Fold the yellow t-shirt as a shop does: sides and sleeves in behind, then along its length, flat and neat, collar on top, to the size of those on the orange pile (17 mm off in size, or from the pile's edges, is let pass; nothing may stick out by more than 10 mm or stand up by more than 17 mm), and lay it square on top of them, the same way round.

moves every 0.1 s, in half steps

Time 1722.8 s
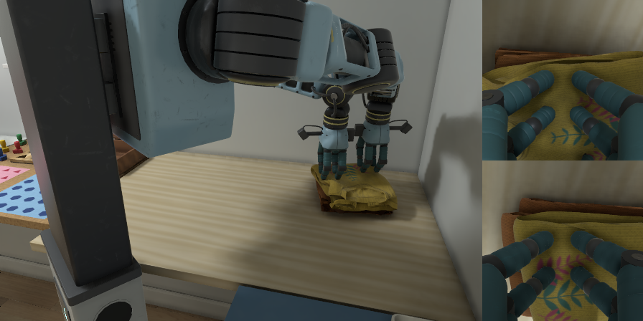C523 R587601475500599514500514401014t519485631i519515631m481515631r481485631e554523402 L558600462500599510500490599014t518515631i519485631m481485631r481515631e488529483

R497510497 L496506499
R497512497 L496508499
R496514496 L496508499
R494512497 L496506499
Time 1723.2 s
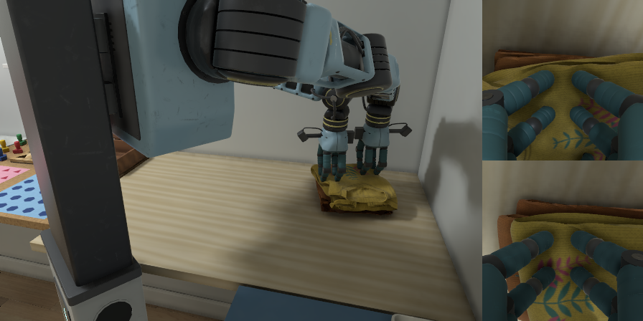C523 R587603475500599514500514401014t519485631i519515631m481515631r481485631e552525403 L558602462500599510500490599014t518515631i519485631m481485631r481515631e488529482

R494510497
L497502500
hold
R496504499i500501500
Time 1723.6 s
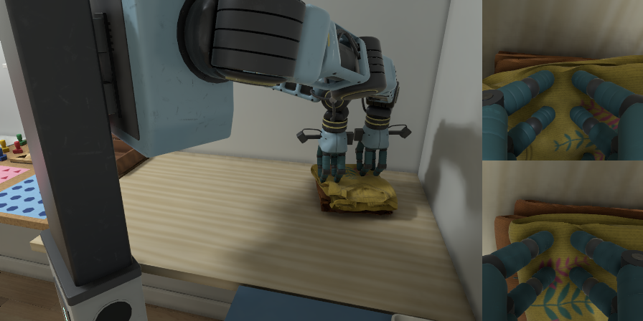C523 R587604474500599514500514401013t519485631i519514631m481514631r481485631e550526404 L558602462500599511500489599014t518515631i519485631m481485631r481515631e488530482

Rm500502501
Rr500499500
hold
Ri500502501m500502501
Rm500503501
L500500500
hold
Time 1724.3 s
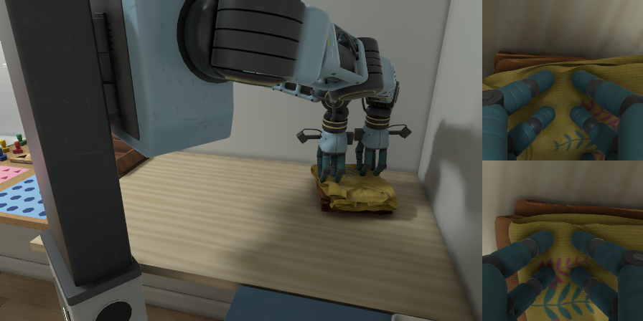C523 R587604475500599514500514401014t519485631i519515631m481515631r481485631e550526404 L558602462500599510500490599014t518515631i519485631m481485631r481515631e488530482

hold
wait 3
Rr500498501 L499500496
L499500493
L499500487
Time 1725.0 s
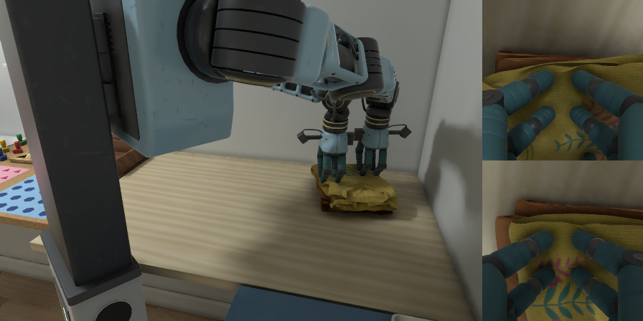C523 R587604475500599514500514401014t519485631i519515631m481515631r481485631e550526404 L558603461500599510500490599014t518515631i519485631m481485631r481515631e488530482

Rm500503502 L499502484
Ri500501501 L497502480
L496502476
L496500473
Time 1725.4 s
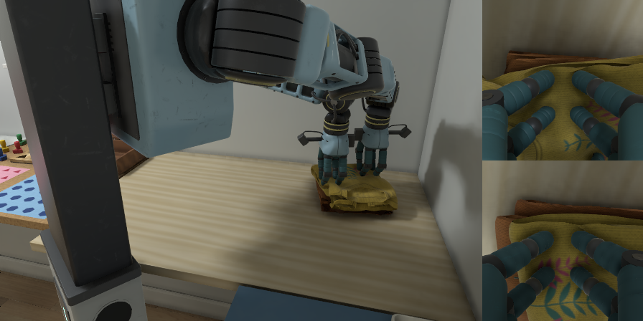C523 R587604475500599514500514401014t519485631i519515631m481515631r481485631e550526404 L558603459500599511500489599014t518515631i519485631m481485631r481515631e489530481

Rr500499500 L496502473
L496502473
L496502473m500499501
L496500476
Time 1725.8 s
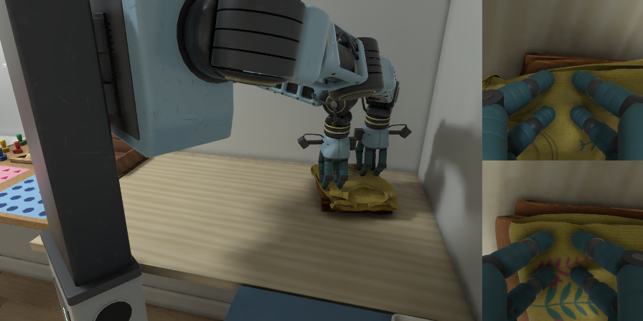C523 R587604475500599514500514401014t519485631i519515631m481515631r481485631e550526404 L557603454500599511500489599014t518515631i519485631m481486631r481515631e490530479

Rm500504501 L496500479
L497500483
L497500486
Rr500500501
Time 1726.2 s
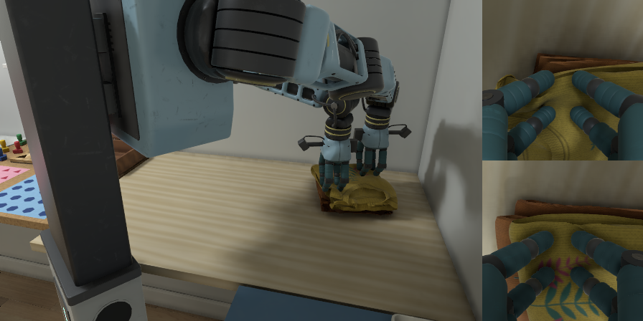C523 R587604475500599514500514401014t519485631i519515631m481515631r481485631e550526404 L557603451500599511500489599014t518515631i519485631m481486631r481515631e490531478

Lm500498500
hold
Rr500499500
Lm500498501
Lm500498501
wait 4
L497500497
L497500491
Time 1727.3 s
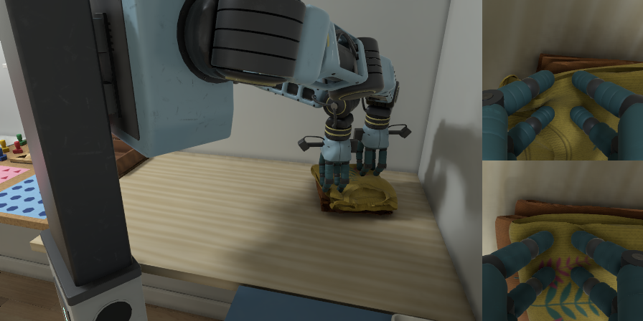C523 R587604475500599514500514401014t519485631i519515631m481515631r481485631e550526404 L557603450500599511500489599014t518515631i519485631m481485631r481515631e490531478

L496500487
L496500484
L496500482
Ri500501500 L495502477
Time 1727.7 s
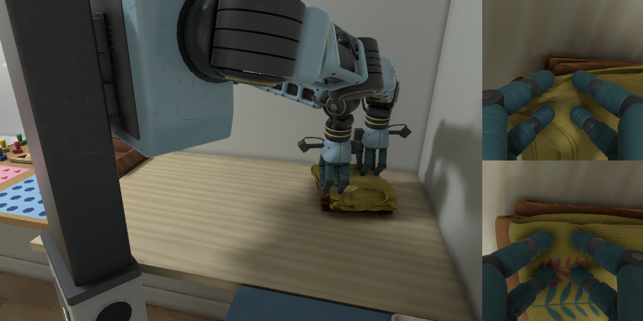C523 R587604475500599514500514401014t519485631i519515631m481515631r481485631e550526404 L556603448500599511500489599014t518515631i519485631m481485631r481515631e491531477

L492502474
L490502473497500500500
Rm500504501 L490502473m500498500
L490502473497500500500
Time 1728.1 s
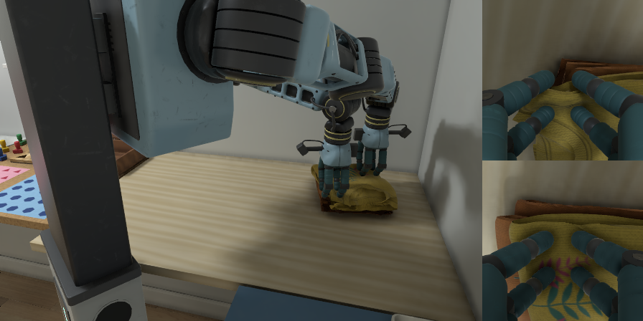C523 R587604475500599514500514401014t519485631i519515631m481515631r481485631e550526404 L555604444500600510500490600014t518515631i519485631m481485631r481515631e491531476

Rr500498500 L492500474497500500500m500499500
L490500476494500500500
L490500479r500498499
L492500483494500500500m500501500r500496499
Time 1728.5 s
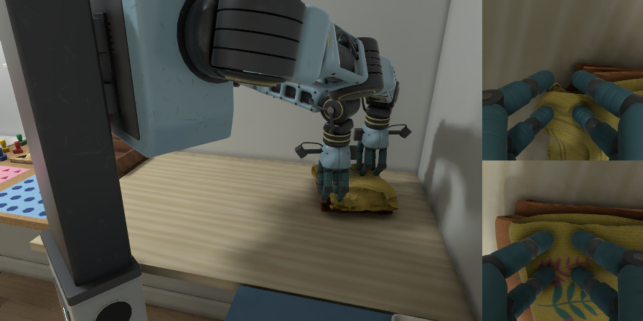C523 R587604475500599514500514401014t519485631i519515631m481515631r481485631e550526404 L554604439500600507500493600014t518515631i519485631m481484631r481517632e491532475

L494498486
L494498489r500497499
L494500491497500500500
L496500496
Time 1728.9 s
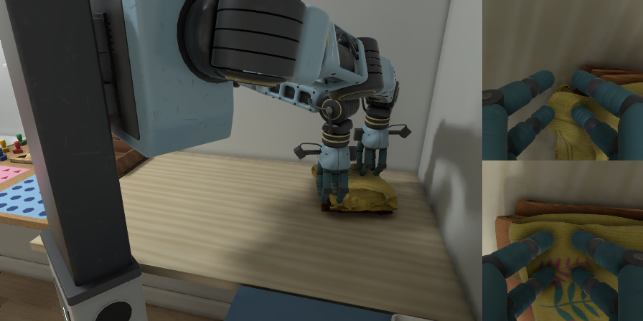C523 R587604475500599514500514401014t519485631i519515631m481515631r481485631e550526404 L553604437500600506500494600014t518515631i519485631m481485631r481516631e491532475

Lr500496499
hold
Lr500495499
Rm500503502
Rr500499501
Rt500497500i500505501m500506502r500495501 Lt500503500i500497500m500497500r500498498
R496500496m500507501 L497494497r500499498
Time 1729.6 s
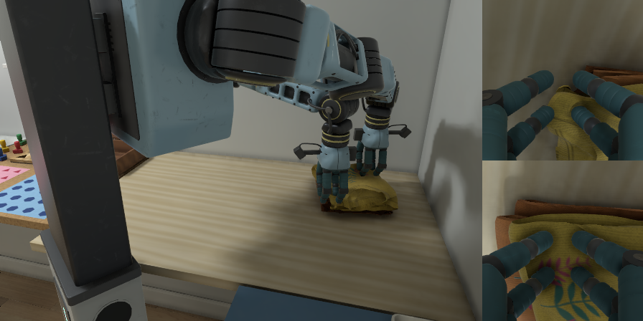C523 R587604475500599514500514401016t519484631i519516631m481515631r481484631e550526404 L553604437500600505500495600017t518517631i519484631m481484631r481517631e491533475

R496494496503500500500i500505501m500508501r500494501 L497488497
R497488494i500505501 L497482497
R499482493506502500500t500499500 L497478497r500501500
R497476491m500506501 L499474499r500502501
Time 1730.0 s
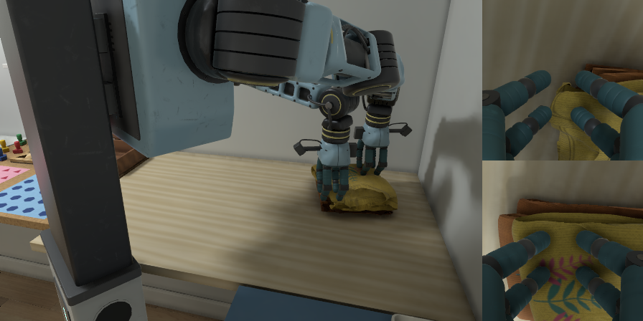C523 R587602474500599516500516401022t519482631i519520632m481521632r481480632e554523401 L553601436500600505500495600020t518518631i519482631m481482631r481516630e491532476

R499470490506500500500m500504501r500501500 L500472503503500500500
R497466486i500499500m500499500 L501468510506500500500
R499464482506500500500i500498499m500496499r500502499 L504466516506500500500
R499460476m500495499 L507464524506500500500
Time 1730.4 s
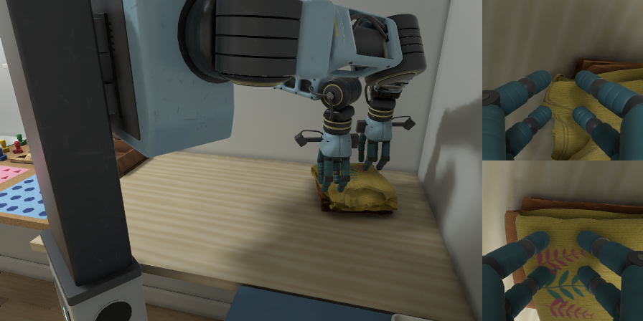C523 R588596472500598518500518402022t519482631i519519631m481521632r481481631e561518395 L553595438500600508500492600020t518518631i519482631m481482631r481517631e491529477

R499462470504500501500 L510466530506500500500
R499464467504500501500i500499500r500501500 L510470533508500500500
R500468466 L507472535510500502500
R499472465503500500500 L505476534511500500500
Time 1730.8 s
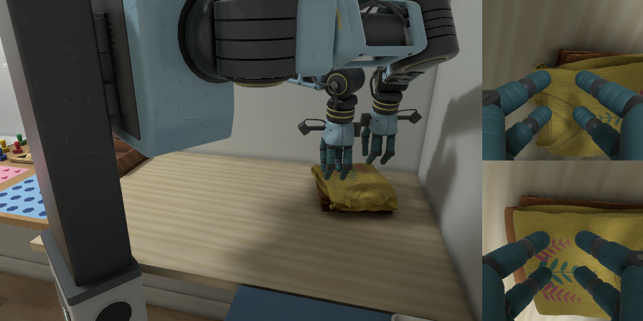C523 R588590467500598521499521402021t519482631i519518631m481518631r481482631e567511387 L555590444500599512500488599020t518518631i519482631m481482631r481517631e492526478

R499478465 L505480534510500499500
R498482466 L505484534510500499500
R497486469501500501500 L504486533508500500500
R497488472 L504490530
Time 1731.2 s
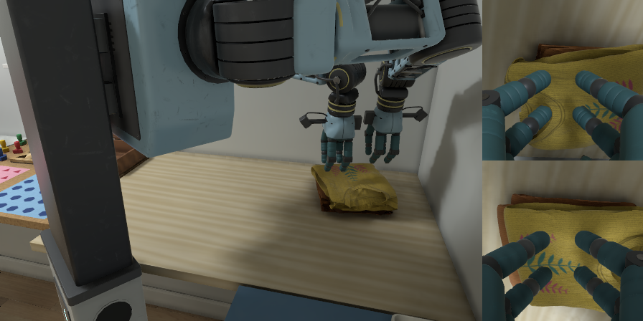C523 R588588461500598522499522402020t519482631i519518631m481518631r481482631e571508380 L557587450500598518500482598020t518518631i519482631m481482631r481517631e492523479

R499492473 L503492525506500500500
R499492476 L503494523506500500500
R497496480 L500496520
R497496486500500500500 L500496514
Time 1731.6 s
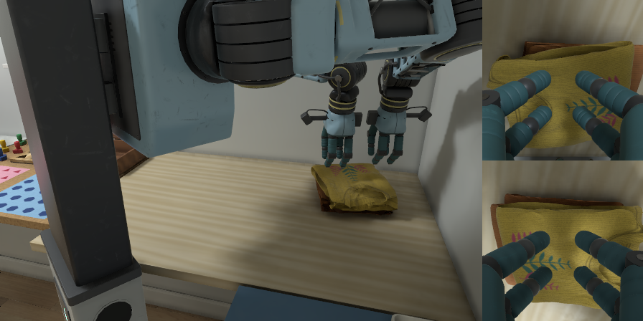C523 R588587458500597522499522403020t519482631i519518631m481518631r481482631e572506375 L558587453500598520500480598020t518518631i519482631m481482631r481517631e492522480

R496498493
hold
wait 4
B500500502
B501501506
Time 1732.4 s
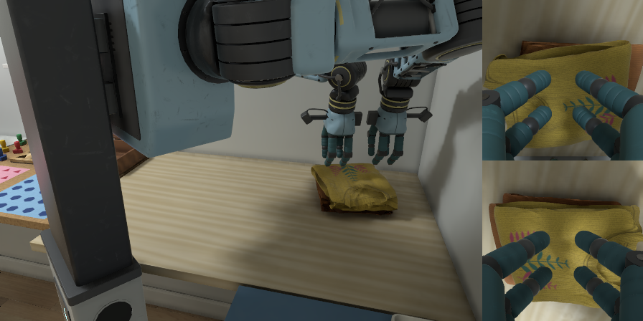C523 R588586457500597522499522403020t519482631i519518631m481518631r481482631e573506374 L558586454500598520500480598020t518518631i519482631m481482631r481517631e491522480

B502501510
B503502513
L496500501 B504502515
B504503516
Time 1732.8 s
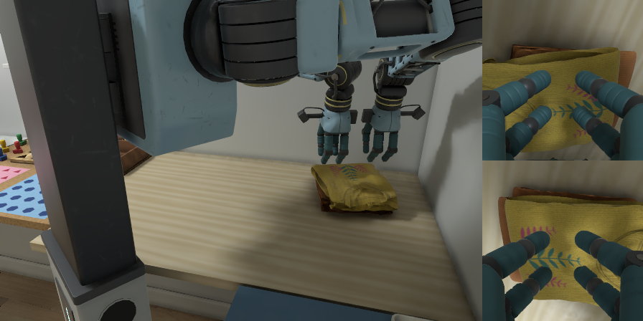C523 R586587462499597522502522403020t519482631i519518631m481518631r481482631e573506380 L556586458499598520497480598020t518518631i519482631m481482631r481517631e489522482

B503502514
B503502511
B502501507
B500500499
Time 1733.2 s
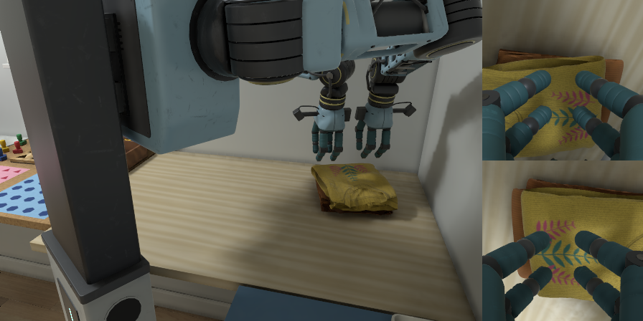C523 R584586468498597522506522403020t519482631i519518631m481518631r481482631e574506385 L554587463498598520493480598020t518518631i519482631m481482631r481517631e486522485

B497498486
B495497479
hold
hold
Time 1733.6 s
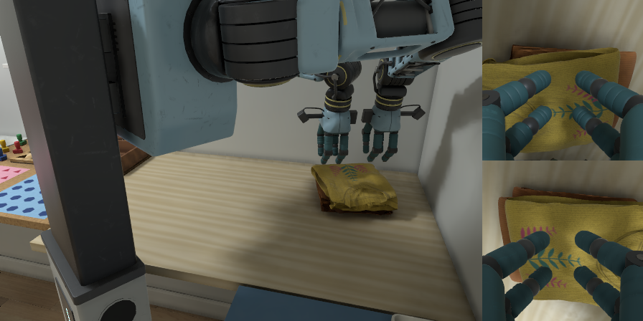C523 R586586461499597522502522403020t519482631i519518631m481518631r481482631e573506379 L556587458499598520497480598020t518518631i519482631m481482631r481517631e489522482

hold
hold
hold
hold
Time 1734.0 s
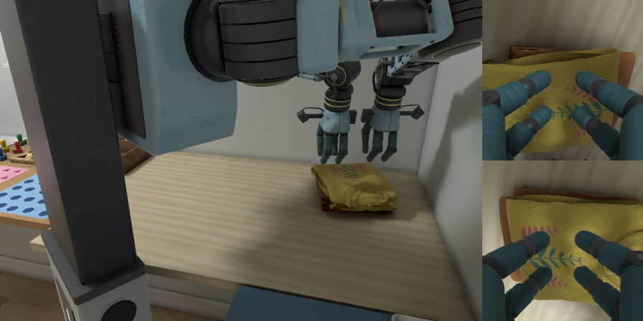C523 R586587462499598522503522403020t519482631i519518631m481518631r481482631e573506379 L556587459499598520497480598020t518518631i519482631m481482631r481517631e489522482

hold
hold
hold
hold
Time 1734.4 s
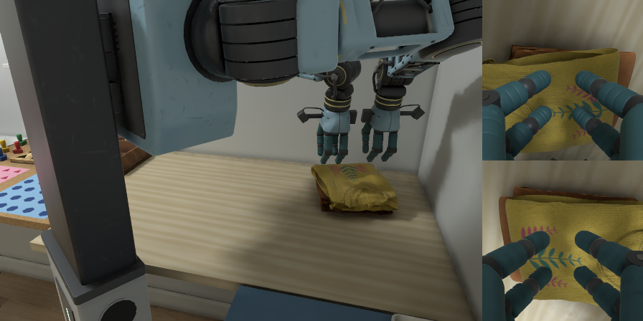C523 R586587462499597522502522403020t519482631i519518631m481518631r481482631e573506379 L556587458499598520497480598020t518518631i519482631m481482631r481517631e489522482

hold
hold
hold
hold
hold
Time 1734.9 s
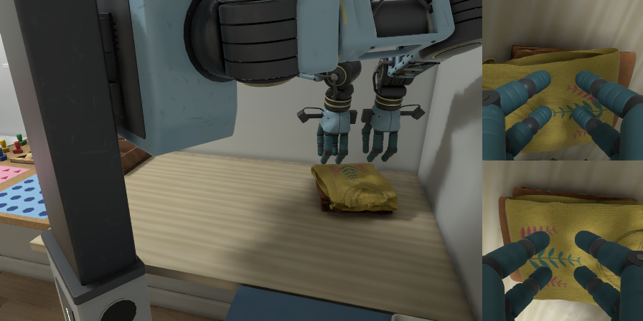C523 R586587462499597522502522403020t519482631i519518631m481518631r481482631e573506379 L556587458499598520497480598020t518518631i519482631m481482631r481517631e489522482

B500500506
B500500519
B499500533
B499500537
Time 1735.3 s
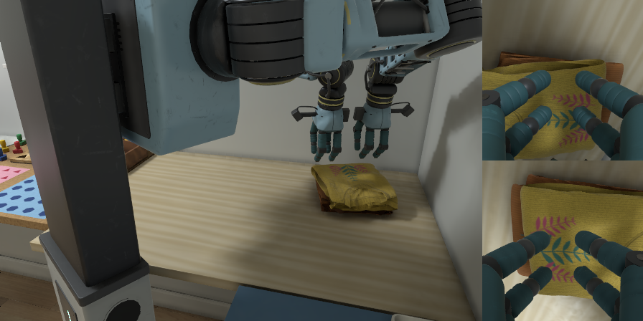C523 R581587470498597522509522403020t519482631i519518631m481518631r481482631e574506384 L551587464498598520491480597020t518518631i519482631m481482631r481517631e484522483

B499500528
hold
hold
hold
